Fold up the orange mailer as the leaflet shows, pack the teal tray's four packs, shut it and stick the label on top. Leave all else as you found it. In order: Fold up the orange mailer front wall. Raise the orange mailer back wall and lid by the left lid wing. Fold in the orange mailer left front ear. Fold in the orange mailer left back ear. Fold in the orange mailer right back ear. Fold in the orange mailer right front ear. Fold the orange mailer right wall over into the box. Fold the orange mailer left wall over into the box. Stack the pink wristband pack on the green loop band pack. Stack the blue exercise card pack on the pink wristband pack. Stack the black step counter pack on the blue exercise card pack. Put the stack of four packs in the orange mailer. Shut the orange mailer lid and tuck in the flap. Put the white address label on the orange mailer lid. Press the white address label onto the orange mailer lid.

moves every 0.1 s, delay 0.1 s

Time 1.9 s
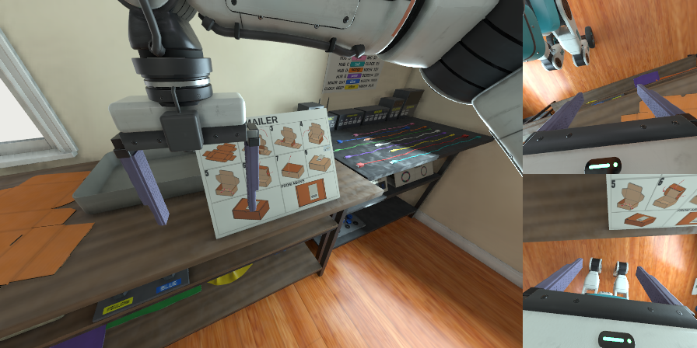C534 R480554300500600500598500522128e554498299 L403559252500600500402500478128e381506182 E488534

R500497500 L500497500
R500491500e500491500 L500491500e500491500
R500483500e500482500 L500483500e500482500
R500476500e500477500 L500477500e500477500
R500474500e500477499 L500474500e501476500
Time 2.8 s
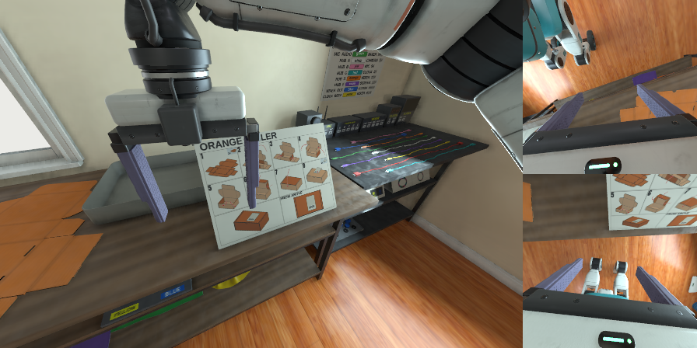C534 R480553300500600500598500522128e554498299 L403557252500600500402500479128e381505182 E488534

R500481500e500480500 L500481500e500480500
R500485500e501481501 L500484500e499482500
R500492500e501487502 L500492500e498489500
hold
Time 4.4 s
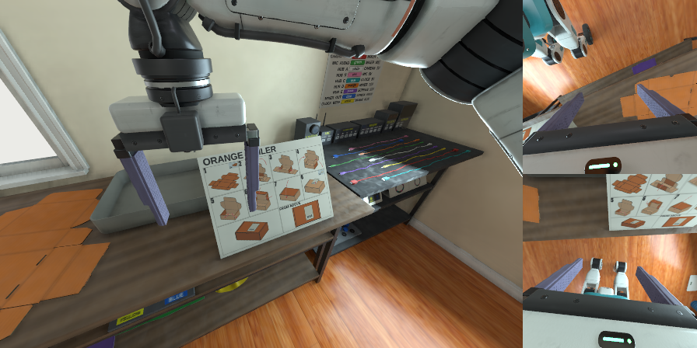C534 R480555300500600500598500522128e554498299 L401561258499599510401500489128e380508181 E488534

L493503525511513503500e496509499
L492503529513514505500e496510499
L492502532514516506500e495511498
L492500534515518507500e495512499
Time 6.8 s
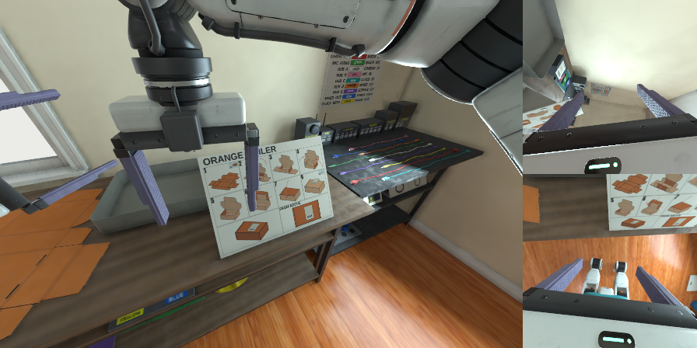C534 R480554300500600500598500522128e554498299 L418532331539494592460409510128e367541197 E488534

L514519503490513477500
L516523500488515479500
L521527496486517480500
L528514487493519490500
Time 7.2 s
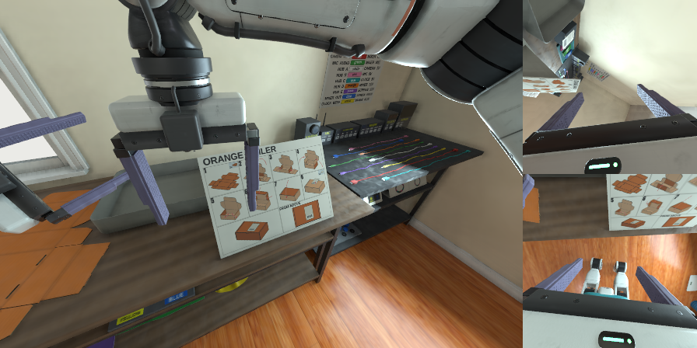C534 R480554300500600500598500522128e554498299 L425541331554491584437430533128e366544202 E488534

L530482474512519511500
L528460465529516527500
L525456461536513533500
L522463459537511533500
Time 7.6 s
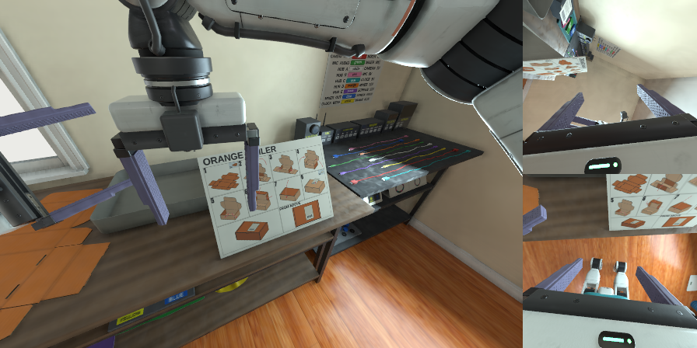C534 R480554300500600500598500522128e554498299 L437532320576489565463412529128e366544204 E488534

L518473459536511532500
L521486460534513531500e500493497
Re500498500 L533508464530518532500e499493510
Re500499499 L545532470523522534500e498492527
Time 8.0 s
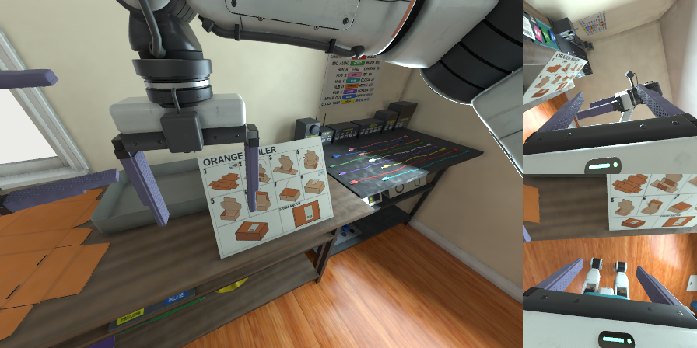C534 R480555300500600500598500522128e554499299 L446524302589501546511403481128e367542201 E488534

L548549472519525537500e500490538
L538553477516524536500e501486538
L523552482515522534500e504483536
L509550486515520534500e505483531
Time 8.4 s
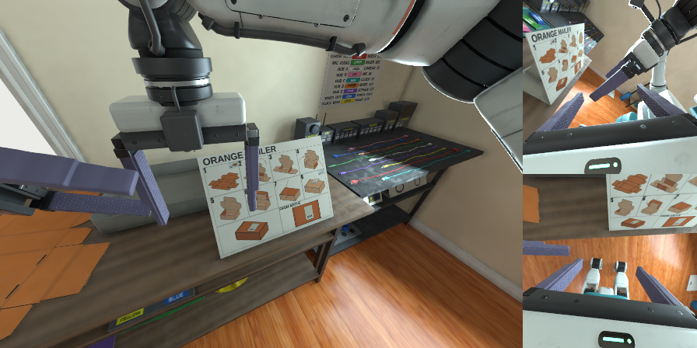C534 R480554300500600500598500522128e554498299 L464543291589541519544428446128e366537214 E488534

L491549490515520534500e506482524
L473545494514520533500e507480517
L461537497511519531500e506483512
L456528498508518528500e504486507
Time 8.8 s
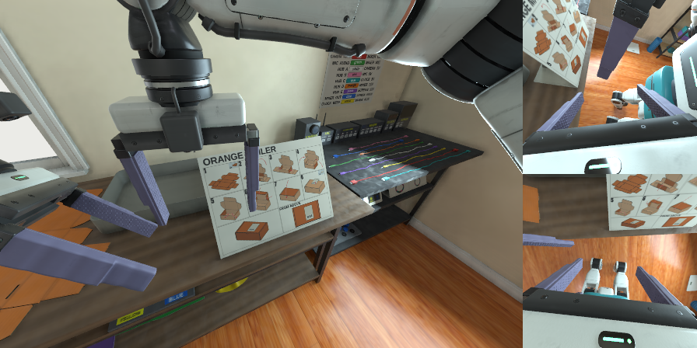C534 R480555300500600500598500522128e554498299 L457564288563577508550468419128e368529225 E488534

L455521499506516526500e504487506
L457515499504514524500e504488505
L459511499502512521500e504488504
L462507499501510519500e504489503
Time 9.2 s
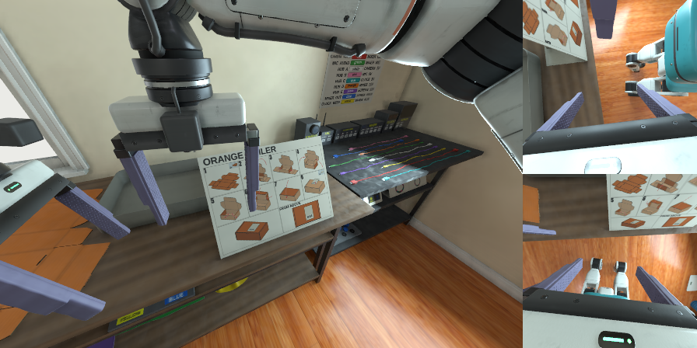C534 R480554300500600500598500522128e554498299 L438572287532595504537491407128e370524227 E488534

L466503499500509517500e504490504
L470501499499507515500e503492503
L475499499499506512500e503492502
L480499499499505509500
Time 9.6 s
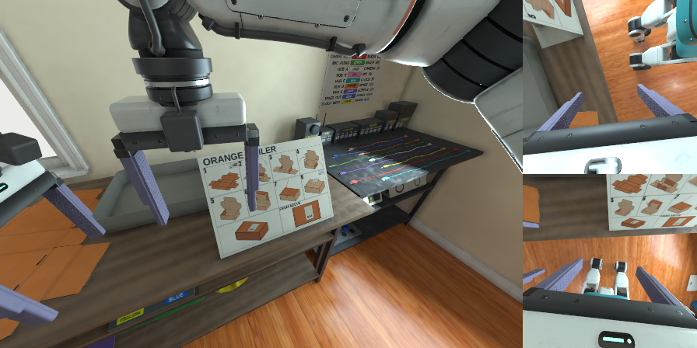C534 R480554300500600500598500522128e554498299 L424574286509600501526499403128e371520228 E488534

L485499499499503507500
L491499499500501505500
L495499500500501503500
hold
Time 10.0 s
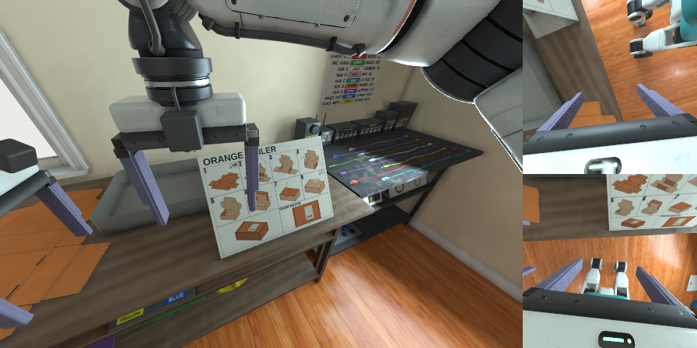C534 R480554300500600500598500522128e554498299 L418573286500600500522500402128e372519228 E488534

hold
hold
B500500501
B500500505
B500500512
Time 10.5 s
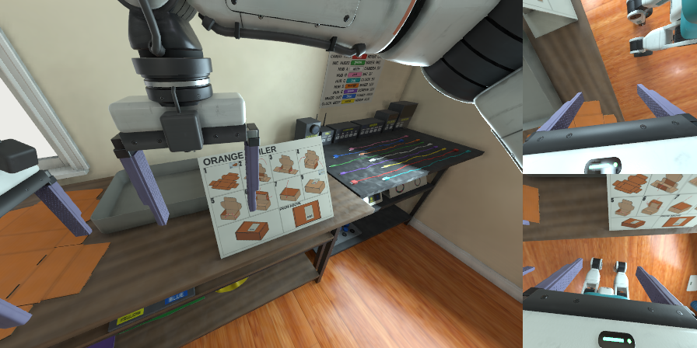C534 R480554300500600500598500522128e554498299 L418573286500600500521500402128e372518229 E488534

B500500519
B500500526
L500500499 B500500532
R499500500 B500500538
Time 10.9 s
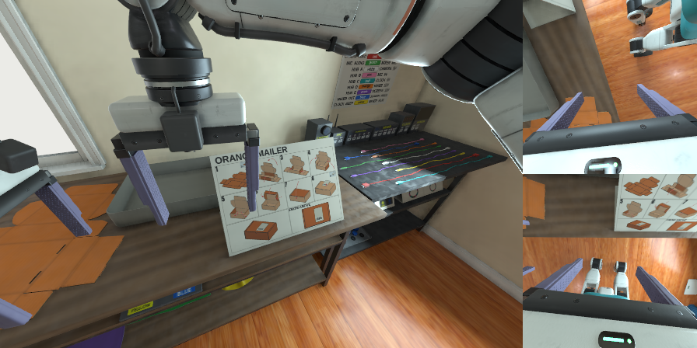C534 R480554300500600500598500522128e555498298 L418573286500600500521500402128e372518230 E488534

B500500543
B500500549
B500500555
B500500560
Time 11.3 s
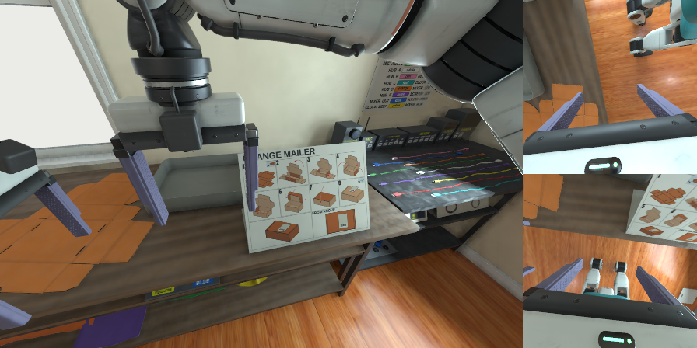C534 R480554300500600500598500522128e556498298 L418573286500600500521500402128e372519231 E488534

L499500499 B500500564
B500500568
L500500500500499500500 B500500572
L500500500 B500500576
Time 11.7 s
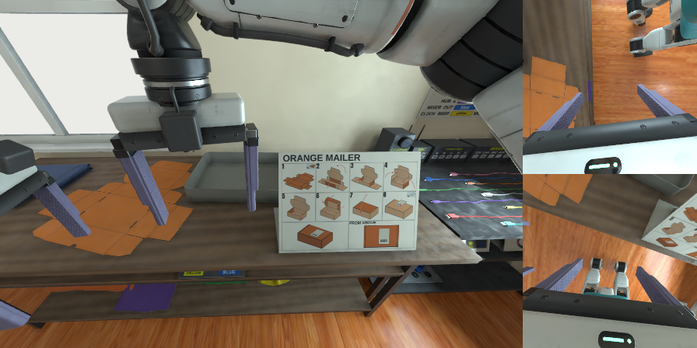C534 R480554300500600500598500522128e556498298 L418573286500600500521500402128e372519232 E488534

R499500499 B500500579
B500500581
B500500582
B500500583
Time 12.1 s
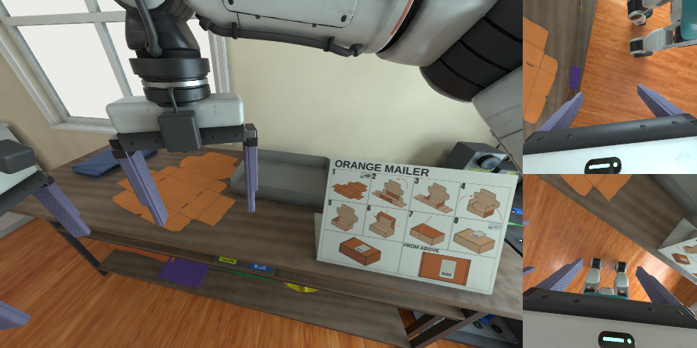C534 R479554300500600500598500522128e556498297 L418573286500600500522500402128e373519232 E488534

B500500584
B500500585
B500500585
B500500584
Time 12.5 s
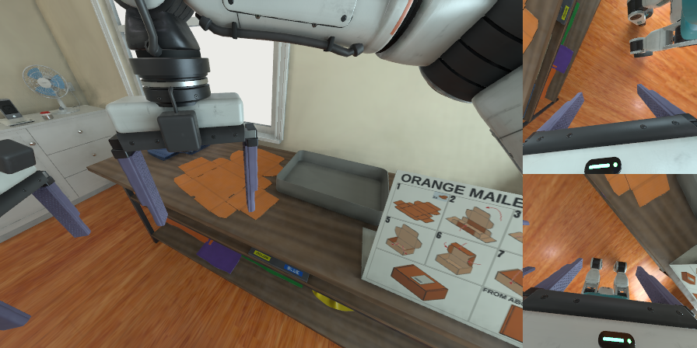C534 R479554300500600500598500522128e557498297 L418573286500600500522500402128e373519232 E488534

B500500582
B500500580
B500500577
B500500574
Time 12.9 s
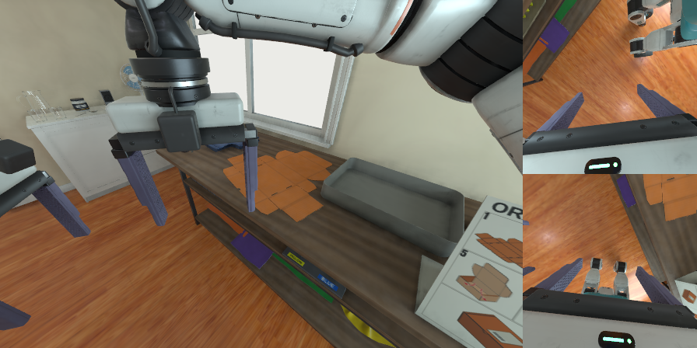C534 R479554300500600500598500522128e556498297 L418573286500600500522500402128e372519232 E488534

B500500571
B500500568
B500500563
R501500500 B500500558
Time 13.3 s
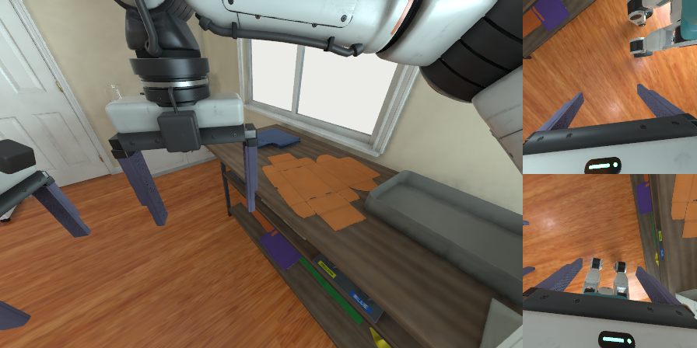C534 R479554300500600500598500522128e556498298 L418573286500600500522500402128e372519231 E488534

B500500553
B500500548
B500500542
B500500536
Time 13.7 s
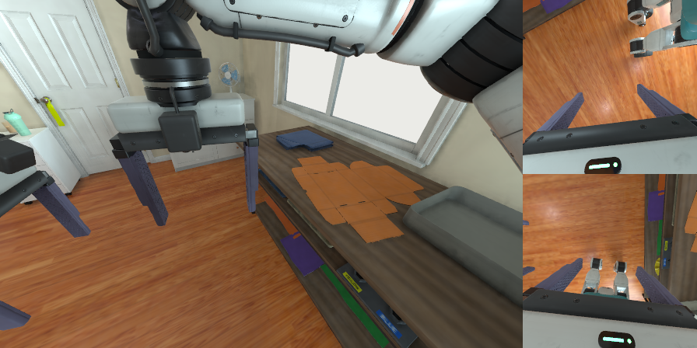C534 R480554300500600500598500522128e555498298 L418573286500600500522500402128e372519230 E488534

L501500501 B500500530
B500500523
R501500501 L500500500500501500500 B500500517
L500500500 B500500510
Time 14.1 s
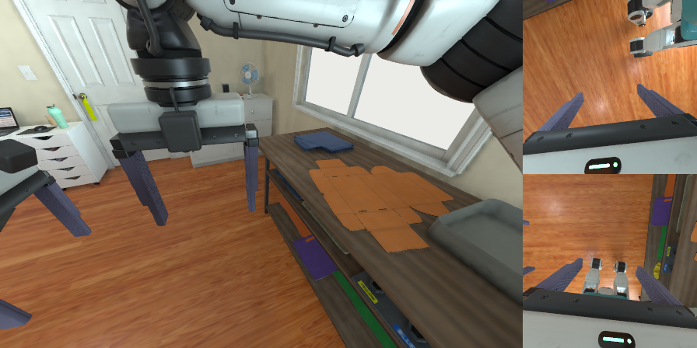C534 R480554300500600500598500522128e554498299 L418573286500600500522500402128e372519229 E488534

hold
L501500501
hold
hold
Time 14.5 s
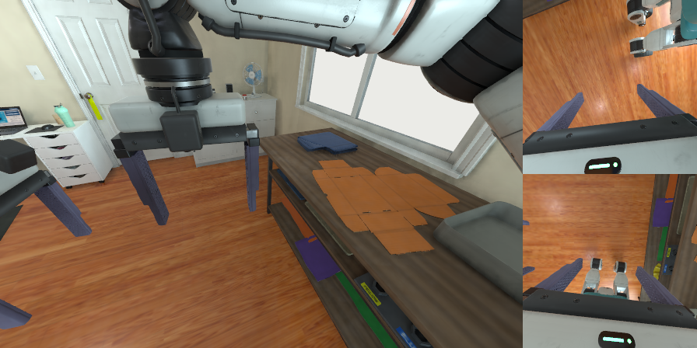C534 R480554300500600500598500522128e554498299 L418573286500600500521500402128e372519228 E488534

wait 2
B504500500
B511500500
B520500500
B527500500
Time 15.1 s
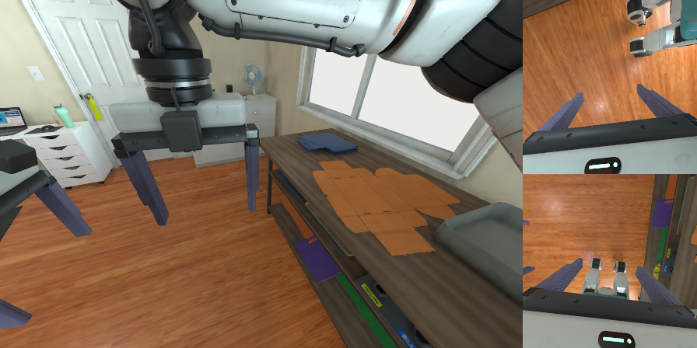C534 R480554300500600500598500522128e554498300 L418573286500600500521500402128e372519229 E488534

B534500499
B540500499
B546500500
B552500500
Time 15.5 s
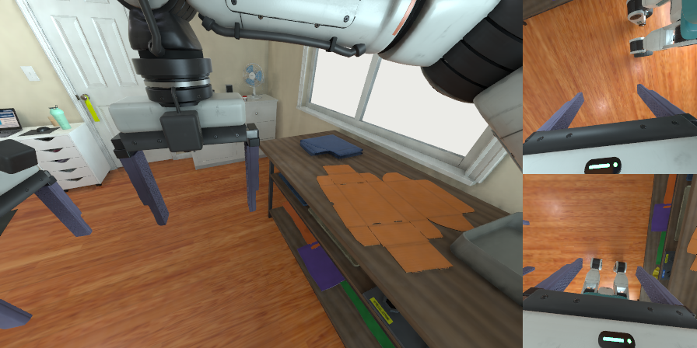C534 R480554300500600500598500522128e554498299 L418573286500600500521500402128e372519229 E488534

B557500499
B561500499
B564500499
B567500500
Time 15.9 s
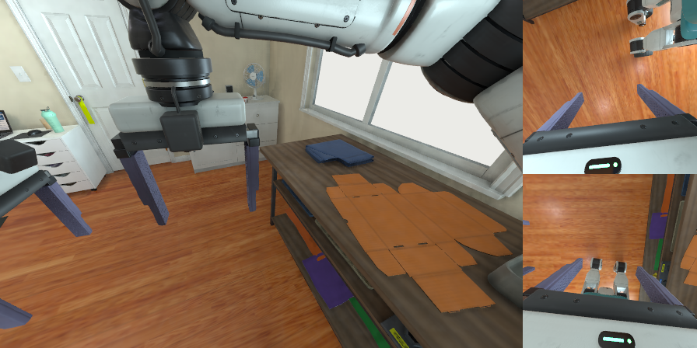C534 R480554300500600500598500522128e554498299 L418573286500600500521500402128e372519228 E488534

B570500500
B571500499
B572500499
B571500499
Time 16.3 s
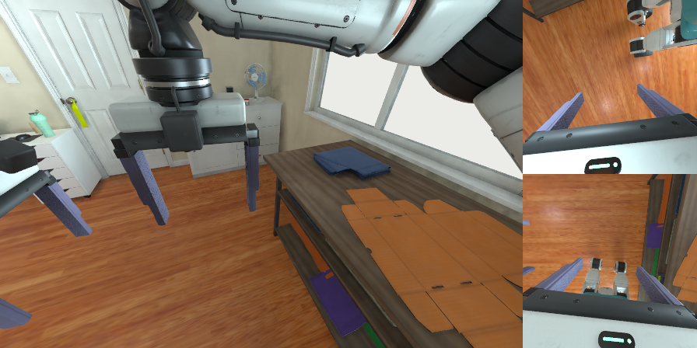C534 R480554300500600500598500522128e554498299 L418573286500600500521500402128e372519228 E488534

B570500499
B568500499
B566500500
B562500500
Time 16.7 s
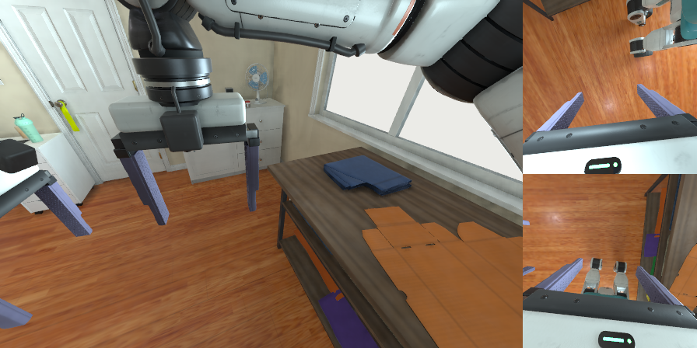C534 R480554300500600500598500522128e554498299 L418573286500600500521500402128e372519228 E488534

B558500499
B553500499
B547500500
B541500500
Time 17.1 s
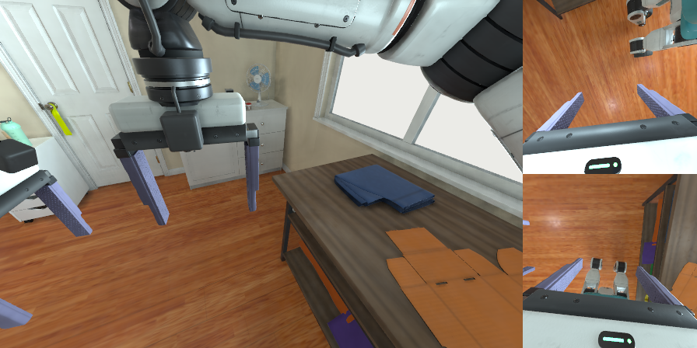C534 R480554300500600500598500522128e554498299 L418573286500600500521500402128e372519228 E488534

B535500499
B529500499
B521500500
B514500500
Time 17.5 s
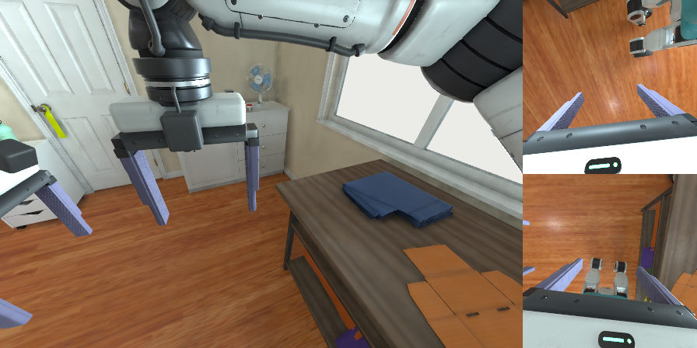C534 R480555300500600500598500522128e554498299 L418573286500600500521500402128e372519228 E488534

hold
B502500497
B501500492
B503500485
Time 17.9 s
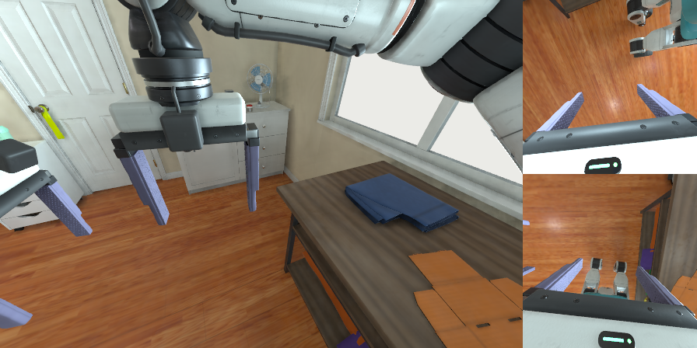C534 R480554300500600500598500522128e554498299 L418573286500600500521500402128e372519228 E488534

B504500477
B506499470
R501500500 L501500501 B507499463
L501500501 B508500457
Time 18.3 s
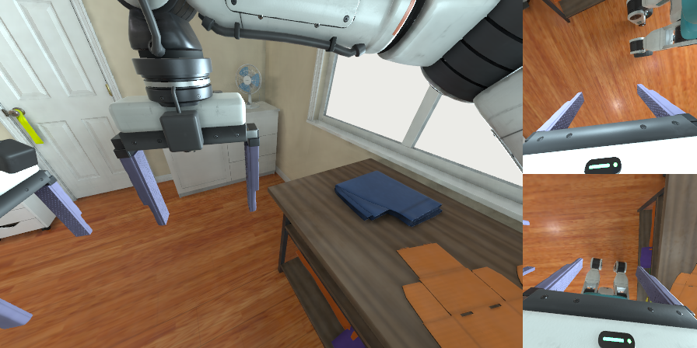C534 R480554300500600500598500522128e554498299 L418573286500600500521500402128e372519228 E488534

B509500451
R500500500 B510500446
B511499440
B512499435
